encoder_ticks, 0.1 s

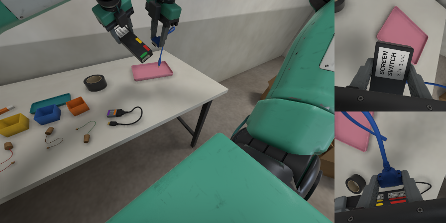R joints -19 131 42 104 121 -77 -61, 548 -319 286, 34 5 -94, -93 -16 -34, 39. L joints 116 -8 -82 62 87 -78 -99, 648 -227 294, 50 -31 -81, 3 -93 37, 55. Torso joints 430. Camera 119 -50 421, 55 -40 -73, -59 -81 0
1829,3542,2529,3235,3426,1173,1356,39,3364,1960,1112,2751,3041,1163,922,55,430

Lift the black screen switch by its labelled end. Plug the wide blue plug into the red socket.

1829,3542,2529,3236,3426,1173,1356,29,3364,1961,1112,2750,3042,1163,922,46,430
